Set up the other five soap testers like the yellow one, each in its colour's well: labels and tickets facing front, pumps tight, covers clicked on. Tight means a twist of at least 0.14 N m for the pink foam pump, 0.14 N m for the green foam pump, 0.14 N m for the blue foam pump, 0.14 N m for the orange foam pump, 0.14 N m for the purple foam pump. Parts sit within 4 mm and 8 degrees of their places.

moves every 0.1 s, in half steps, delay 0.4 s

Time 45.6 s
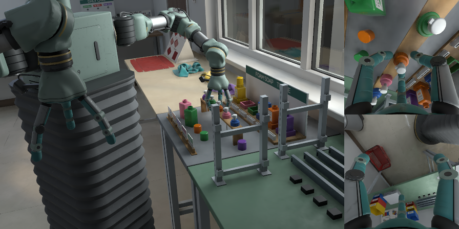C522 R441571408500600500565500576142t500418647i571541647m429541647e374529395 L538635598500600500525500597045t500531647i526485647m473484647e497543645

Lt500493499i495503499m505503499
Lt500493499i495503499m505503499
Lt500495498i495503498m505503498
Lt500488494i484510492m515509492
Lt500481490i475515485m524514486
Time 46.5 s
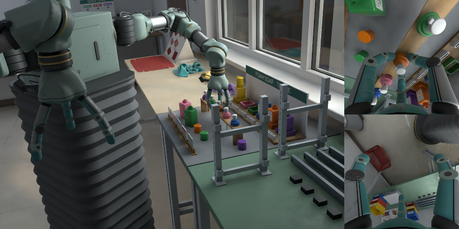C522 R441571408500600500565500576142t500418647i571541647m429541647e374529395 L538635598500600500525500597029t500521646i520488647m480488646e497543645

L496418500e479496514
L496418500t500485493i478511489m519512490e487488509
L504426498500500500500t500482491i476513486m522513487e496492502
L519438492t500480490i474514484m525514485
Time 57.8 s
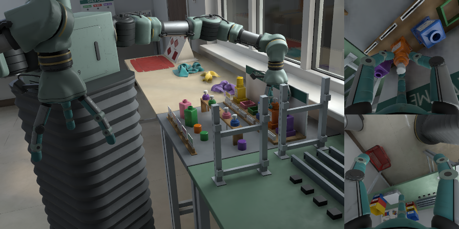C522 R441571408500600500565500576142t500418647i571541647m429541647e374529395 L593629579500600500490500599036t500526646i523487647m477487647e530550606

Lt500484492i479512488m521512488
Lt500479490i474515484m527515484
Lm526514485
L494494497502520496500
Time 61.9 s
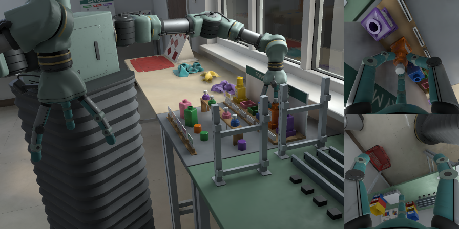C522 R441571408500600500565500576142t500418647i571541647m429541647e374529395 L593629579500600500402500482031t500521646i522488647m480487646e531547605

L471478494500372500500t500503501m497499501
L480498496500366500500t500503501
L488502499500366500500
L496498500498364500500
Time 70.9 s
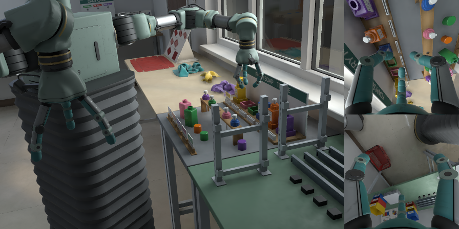C522 R441571408500600500565500576142t500418647i571541647m429541647e374529395 L564608588501600500416501446042t500529646i525485646m475486646e511541634

L381528539498424500500
L381528539500426500500
L381528539500426502500e393534538
L385526536500430502500e390538530
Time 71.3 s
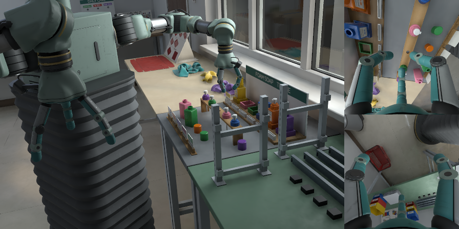C522 R441571408500600500565500576142t500418647i571541647m429541647e374529395 L544612595500600500448500414042t500529646i525485646m475486646e495547646

L395524533500434500500e391540522
L416522527500448500500
L439518519500462500500
L467512511500480500500
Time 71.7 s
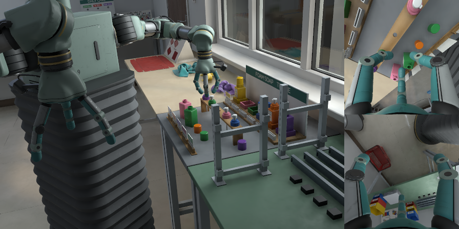C522 R441571408500600500565500576142t500418647i571541647m429541647e374529395 L523618601501600500491500400042t500529646i525485646m475486646e476553654

L484508505
L496504502500498500500
hold
L500500500
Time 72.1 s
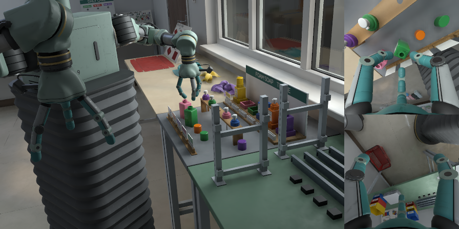C522 R441571408500600500565500576142t500418647i571541647m429541647e374529395 L508622606501600500525500403042t500529646i525485646m475486646e459559657

hold
L498498500
hold
hold
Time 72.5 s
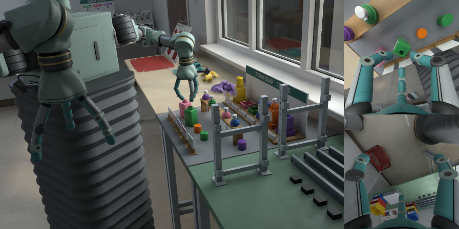C522 R441571408500600500565500576142t500418647i571541647m429541647e374529395 L506623607501600500528500404042t500529646i525485646m475486646e457559657

hold
hold
L500500502
hold
hold
L498498500
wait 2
L498512500500502502500t500495500i496503500m504502500
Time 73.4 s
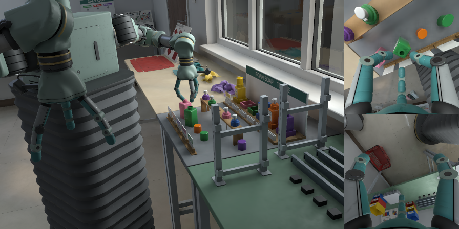C522 R441571408500600500565500576142t500418647i571541647m429541647e374529395 L506624607501600500528500404042t500529646i525485646m475486646e457559657

L498528498
L500540498500504502500t500499500i499501500m501500500
L500542498t500494498i492504497m508504497e512502499
L498536500t500499500i499500500m501500500e510500499
L496528502t500495499i494503498m506503498
Lt500502501i502499501m498499501
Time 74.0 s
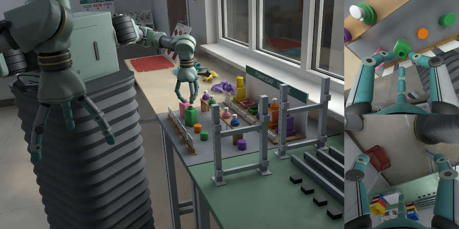C522 R441571408500600500565500576142t500418647i571541647m429541647e374529395 L506628606499600500527500404035t500525646i522487646m478487646e458560657

L498504500i502499501m498499501
hold
hold
Lt500496500i497502500m502501500
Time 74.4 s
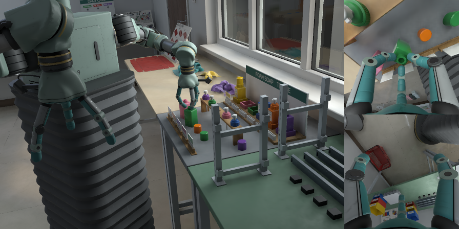C522 R441571408500600500565500576142t500418647i571541647m429541647e374529395 L506633606499600500526500404027t500522646i518489645m482489645e459560656

Lm503502500
Lt500495500i496502500
Lt500495500i496502500m503502500
Lt500496500i496502500m503502500
Lt500495500i496502500m503502500
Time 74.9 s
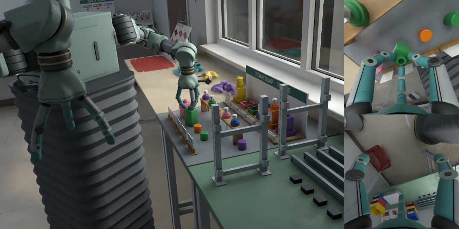C522 R441571408500600500565500576142t500418647i571541647m429541647e374529395 L506634606499600500526500404031t500523646i520488646m480488646e459561656

Lt500501500i501500500m503502500
Lt500499499i499501499m501500500
Lt500494497i492505496m506503497
Lt500490496i487508494m510506495
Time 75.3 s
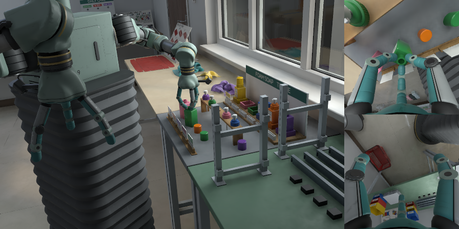C522 R441571408500600500565500576142t500418647i571541647m429541647e374529395 L507634606499600500526500404021t500517647i516490647m483490646e459561656

L498494500t500490496m510506494
L498470500
L498442500
L498412500e499464508
L500396502500498500500i488507494m511506495e503462506
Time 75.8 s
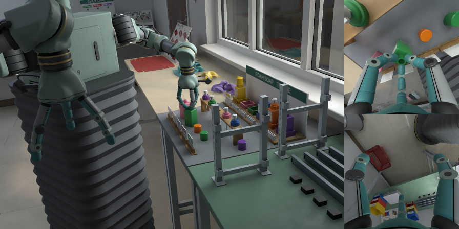C522 R441571408500600500565500576142t500418647i571541647m429541647e374529395 L506634606499600500526500404017t500516646i515491646m485491646e459561656

L510386503500486500500t500490495i487508492m513507493e508466505
L529386506500470500500t500488494i485509491m514508492e526468502
L557394511500444500500m515509492e548478496
L584406515500420500500e567484490
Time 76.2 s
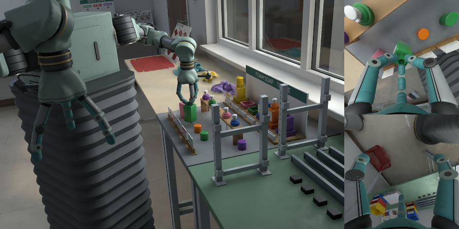C522 R441571408500600500565500576142t500418647i571541647m429541647e374529395 L507624606500600500527500404017t500515646i514491646m485491646e459555657

L604426517500400500500e583490483
L612448518500392500500e588496476
L614476520500388500500e588504470
L614498520500386500500e582510469
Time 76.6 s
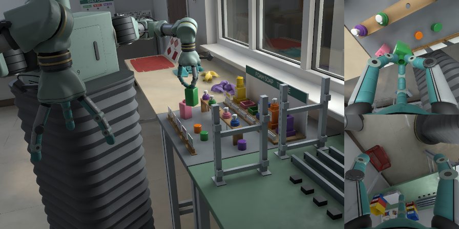C522 R441571408500600500565500576142t500418647i571541647m429541647e374529395 L511607607500600500541500409016t500515646i514492646m485492646e462552658

L614520520500386500500e579516465
L614534520502386498500
L614544520502388498500
L614552520502388498500
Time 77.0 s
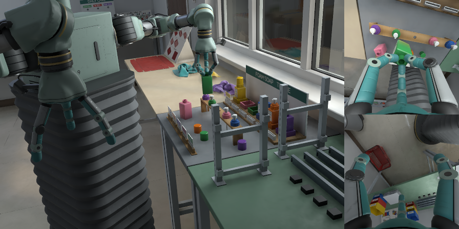C522 R441571408500600500565500576142t500418647i571541647m429541647e374529395 L530597611500600499587500450016t500515646i514492646m485492646e476551654

L614556520500388498500
L614558520500388498500e582462449
L610556520500392498500e589440440
L602554519502400498500
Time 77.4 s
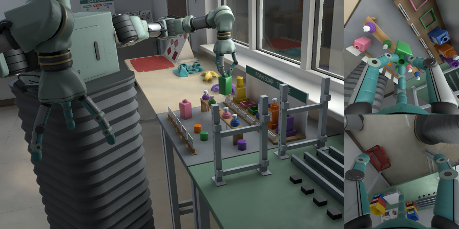C522 R441571408500600500565500576142t500418647i571541647m429541647e374529395 L550602614499600499599501516016t500515646i514492646m485492646e489553648

L580550515502420498500
L557540511502442496500e559474439
L529526506500468496500e533492463
Re504502498 L510514503e515504483
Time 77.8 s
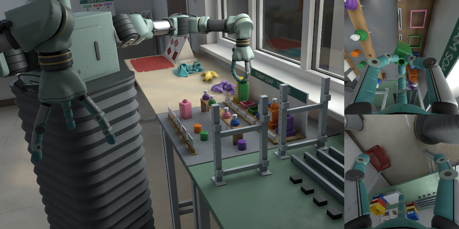C522 R441571408500600500565500576142t500418647i571541647m429541647e374529395 L571613618499600499567501574016t500515646i514492646m485492646e504548640

L498504500
L496500500
Li485507492m516508491
hold
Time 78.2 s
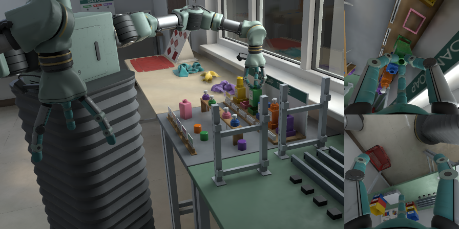C522 R441572408500600500565500576142t500418647i571541647m429541647e374530395 L583621620500600499533500594016t500515646i514492646m485492646e515541630

hold
hold
hold
hold
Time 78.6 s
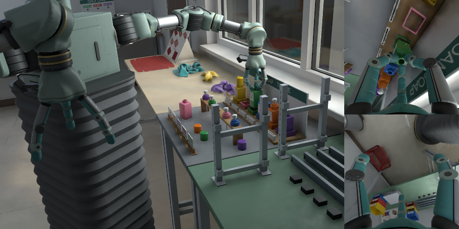C522 R441571408500600500565500576142t500418647i571541647m429541647e374529395 L583622621501600499531501595016t500515646i514492646m485492646e515542629

hold
L496494498
hold
L494494499
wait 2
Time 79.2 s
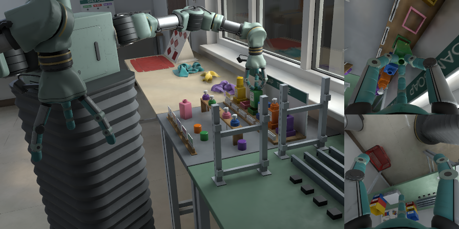C522 R441571408500600500565500576142t500418647i571541647m429541647e374530395 L583622620501600499532501595016t500515646i514491646m485492646e515542629

hold
L496502500502504500500
L496510502502508500500
L496518502
L496518500
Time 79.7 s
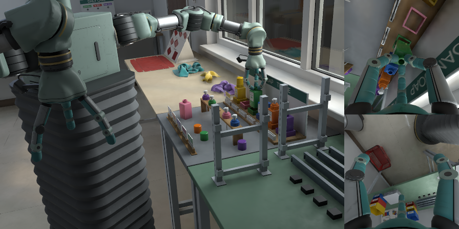C522 R441571408500600500565500576142t500418647i571541647m429541647e374530395 L583622620501600499532501595016t500515646i514491646m485492646e515542630

L496522500
L496522498
L496522500
L498518500
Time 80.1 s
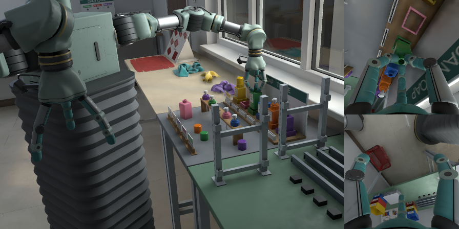C522 R441571408500600500565500576142t500418647i571541647m429541647e374530395 L583625621501600500535500594016t500515646i514491646m485492646e516542629

L498510500
hold
hold
Li486508493m517508491
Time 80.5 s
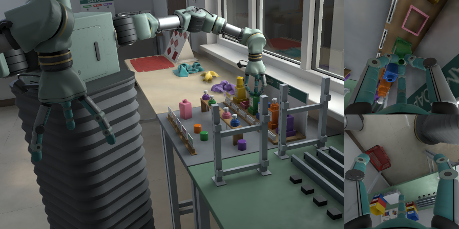C522 R441571408500600500565500576142t500418647i571541647m429541647e374530395 L583629621501600500535500594016t500515646i514491646m485492646e517543628

hold
Lt500491496i489506494m513506493
Lt500497499i496502498m504502498
L494492499t500501500i501500500m499500500
L480478498500498500500t500502500i502499500m498499500
L462462499500492500500t500503500i502498500m498499500
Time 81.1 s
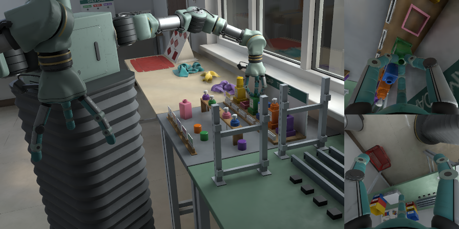C522 R441571408500600500565500576142t500418647i571541647m429541647e374530395 L583631621501600500535500594016t500515646i514491646m485491646e518543627

L430452498500484500500t500504500i503498500m497498500
L403454498500478500500t500512500i510495500m491494500
L381464496500474500500t500511500m492495500
L373472497500472502500t500508500
L369482495500472502500i504498500
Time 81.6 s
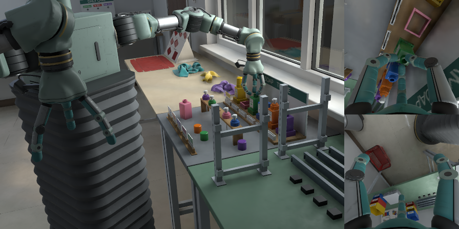C522 R441571408500600500565500576142t500418647i571541647m429541647e374530395 L579627620501600500533500595022t500518646i516490646m482490646e515543630

L371488495500472502500
L375494495500472502500
L383498496498474502500
L405502498498480502500
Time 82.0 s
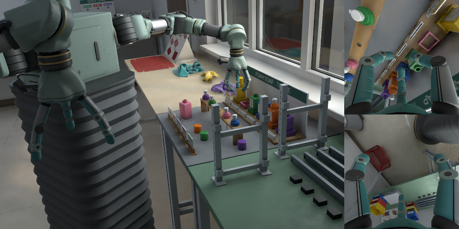C522 R441571408500600500565500576142t500418647i571541647m429541647e374529395 L557621620501600500516500599043t500530646i525485646m474485646e493548647

L432506498498486500500
L464506499
L484506499
hold
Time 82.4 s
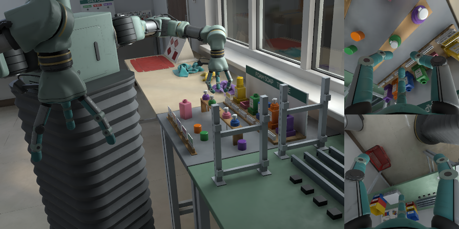C522 R441571408500600500565500576142t500418647i571541647m429541647e374530395 L539621619500600500501500600044t500530646i526485646m474485646e480550653

L498502500
hold
hold
hold
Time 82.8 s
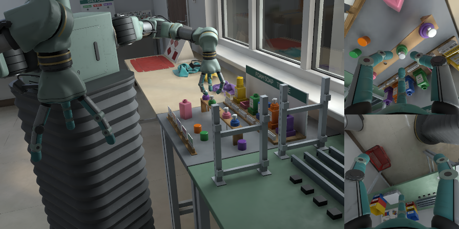C522 R441571408500600500565500576142t500418647i571541647m429541647e374530395 L532622618501600500497500600044t500530646i526485646m474485646e473551655

hold
hold
hold
L500498500
hold
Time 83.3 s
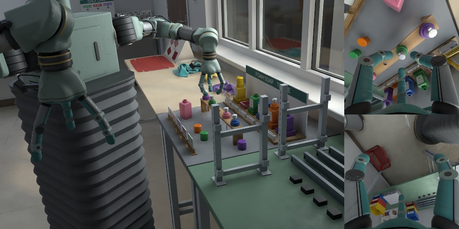C522 R441571408500600500565500576142t500418647i571541647m429541647e374530395 L532623618500600500497500600044t500530646i526485646m474485646e473551655

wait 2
L498514500
L498532502
L498548502
L498552502
L496544500
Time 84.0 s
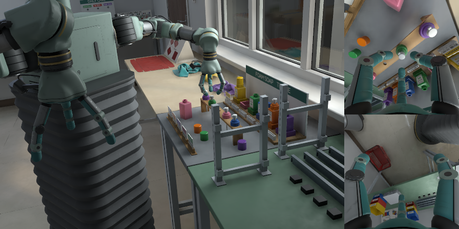C522 R441571408500600500565500576142t500418647i571541647m429541647e374530395 L533623618500600500497500600044t500530646i526485646m474485646e473551655

L496534500
L496518500
hold
hold
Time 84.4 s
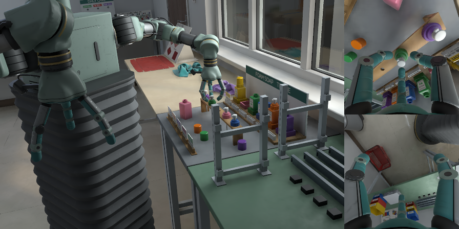C522 R441571408500600500565500576142t500418647i571541647m429541647e374530395 L533631619500600500497500600044t500530646i526485646m474485646e474553654

hold
Lt500496500i497502500m503501500
Lt500495500i496502500m503502500
Lm503502500
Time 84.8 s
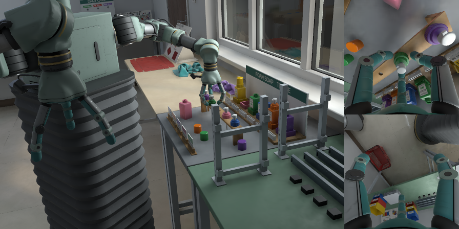C522 R441571408500600500565500576142t500418647i571541647m429541647e374530395 L533635619500600500497500600044t500530646i526485646m474485646e475554654

Lt500495500i496502500m503502500
Lt500495500i496502500m503502500
Lt500495500i496502500m503502500
Lt500501500i501500500m504502500
Lt500493497i491506496m509505496
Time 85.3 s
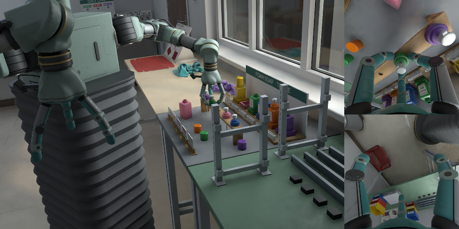C522 R441571408500600500565500576142t500418647i571541647m429541647e374530395 L533635619500600500497500600036t500525646i523487646m477487646e475554654

Lt500485493i481512490m518510491
Lt500483492i479511489m518510490
L498494500t500485493i481510490m516509491
L498474500t500486494i482510491
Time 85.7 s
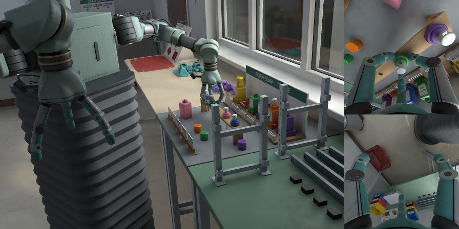C522 R441571408500600500565500576142t500418647i571541647m429541647e374530395 L533635619500600500497500600032t500523647i522487647m479488647e475554654

L498450500e498486502
L498428500e492484505
L498418498
L498416500t500485493i481512490m518510491
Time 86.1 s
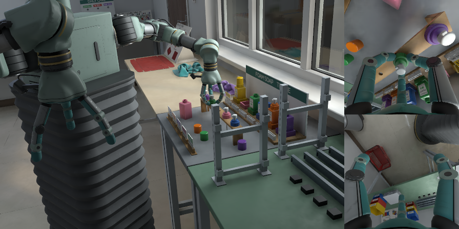C522 R441571408500600500565500576142t500418647i571541647m429541647e374530395 L533635619500600500497500600028t500521646i520488646m480489645e475554654

L500420500t500483492i479513488m520511489
L514432501t500481491i476514486m523513487
L532446499t500480490i475515485m524513486
L564460500
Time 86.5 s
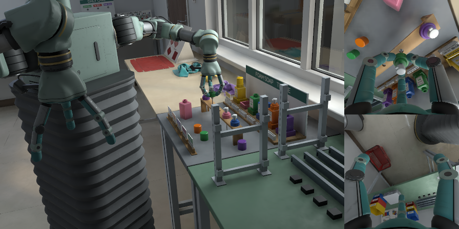C522 R441571408500600500565500576142t500418647i571541647m429541647e374530395 L533621619501600500497500600028t500521646i520488646m480489645e473551655

L591470502t500481490
L613478502e599490457
L623484503502500500500e604492449
L625488503
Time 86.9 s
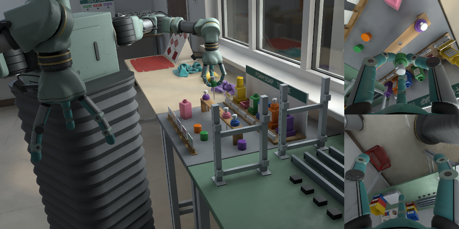C522 R441571408500600500565500576142t500418647i571541647m429541647e374530395 L536612619500600500497500600027t500520646i520488646m481489645e475547655

L625490503
L619490504
L611492502
L587494502
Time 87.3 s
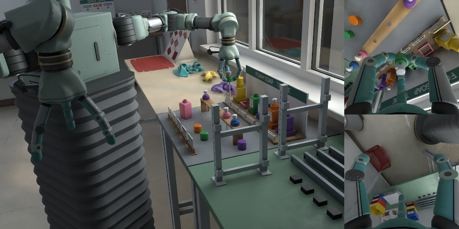C522 R441571408500600500565500576142t500418647i571541647m429541647e374530395 L556609620499600500497500600027t500520646i520488646m481489645e489545649

L560494503
L532496501
L512498501
L500500500
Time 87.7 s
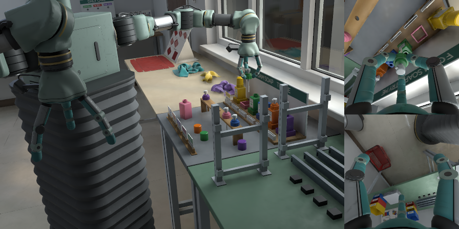C522 R441571408500600500565500576142t500418647i571541647m429541647e374530395 L577608620499600500497500600027t500520646i520488646m481489645e507542638

L496500502
hold
L496498500
hold
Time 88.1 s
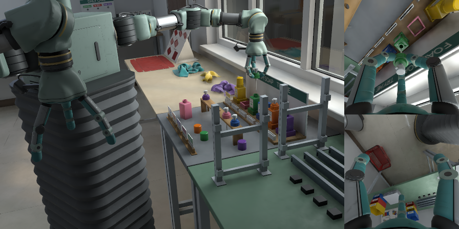C522 R441571408500600500565500576142t500418647i571541647m429541647e374530395 L583608621500600500497500600027t500520646i520488646m481489645e514541631

hold
hold
hold
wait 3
L496510500
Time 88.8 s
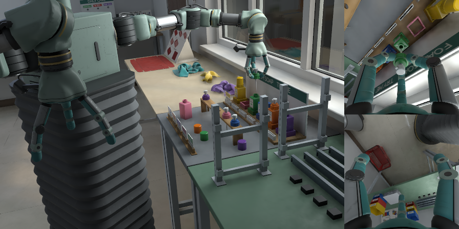C522 R441571408500600500565500576142t500418647i571541647m429541647e374529395 L583608621500600500497500600027t500520646i520488646m481489645e513541631

L496526500498502498500
L496550500
L496562498
L496570498
L496568498
L496554500
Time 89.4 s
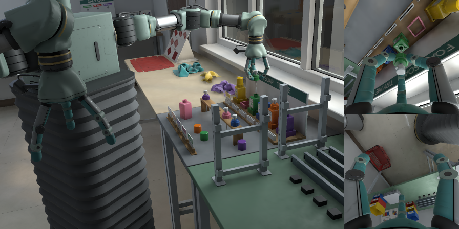C522 R441571408500600500565500576142t500418647i571541647m429541647e374529395 L583611621500600500498500600027t500520646i520488646m481489645e513541631

L496538500
L498524500
L498518500
L496510500
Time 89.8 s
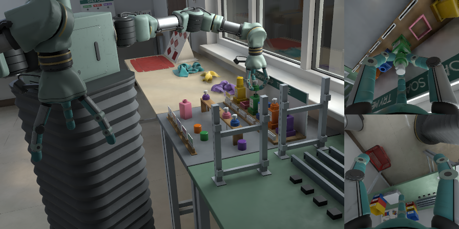C522 R441571408500600500565500576142t500418647i571541647m429541647e374530395 L583624621500600500498500600027t500520645i520488646m481489645e515543630

L496504500
hold
hold
hold
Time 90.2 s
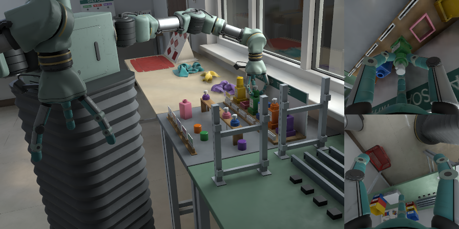C522 R441571408500600500565500576142t500418647i571541647m429541647e374530395 L583629621501600499498501600027t500520645i520488646m481489645e517544628

L490498499503538494500t500482491i474515484m523514486
L486498497507578489500
L484496497507614489500
L490498499508628495500i476515485m525513486
L494498499508636499500
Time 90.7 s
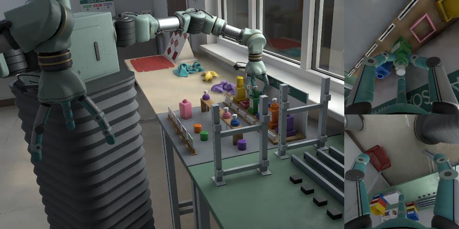C522 R441571408500600500565500576142t500418647i571541647m429541647e374529395 L583629621501600499498501600027t500520645i520488646m481489645e517545628

L496500498508638501500
L496500500508636501500t500481491i477516486m526511486
L496498500508636501500
L494500501510636501500
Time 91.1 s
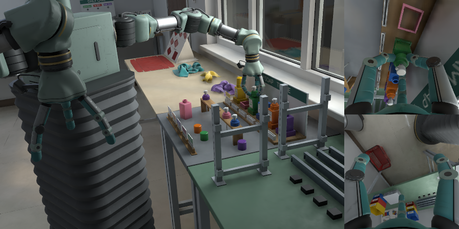C522 R441571408500600500565500576142t500418647i571541647m429541647e374529395 L581629620506600501559495581027t500520646i518487645m479490645e513544632

L494500501510636503500
L494500501510636503500
L496500502508636503500
L496500502508636503500
